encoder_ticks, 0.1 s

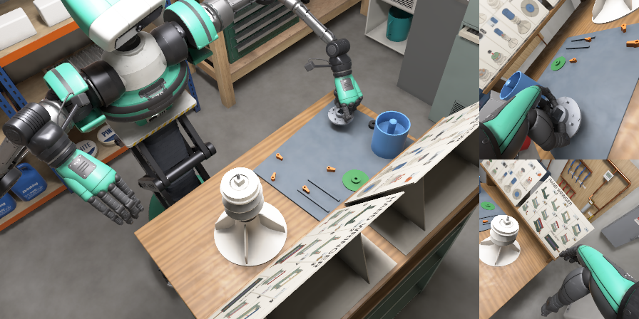R joints 103 63 -54 99 -90 97 -163, 472 -280 1275, 0 0 -100, 94 34 0, 96, tips 15 -12 123, 21 106 124, 4 106 125, -13 107 122, -28 104 102. L joints 64 97 -78 99 113 -39 -37, 430 477 914, 0 0 -100, -90 43 0, 18, tips 17 -23 107, 18 -69 108, 6 -44 63, -10 -41 57, -22 -41 52. Torso joints 284. Base. Camera 1040 -304 1964, -53 31 -79, 63 77 -12
3225,2762,1435,3172,1025,3156,189,96,15,-12,123,21,106,124,4,106,125,-13,107,122,-28,104,102,2775,3154,1166,3173,3334,1604,1632,18,17,-23,107,18,-69,108,6,-44,63,-10,-41,57,-22,-41,52,284,0,0,2048

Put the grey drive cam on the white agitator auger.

3225,2762,1435,3171,1025,3156,188,96,15,-12,123,21,106,124,4,106,125,-13,107,122,-28,104,102,2790,3158,1225,3250,3248,1555,1765,3,18,-32,104,19,-59,104,6,-45,63,-11,-42,56,-21,-41,51,284,0,0,2048
